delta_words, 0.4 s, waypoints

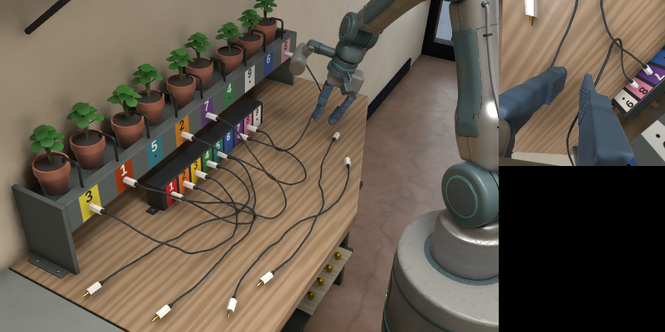R 186 796 1330, -30 95 3, -94 -30 13, 24. Base. Camera 886, 0 58 81, 100 -1 0

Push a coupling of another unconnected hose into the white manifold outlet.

R right 45 down 29 away 11 cw 25 tipright 1 B500500500
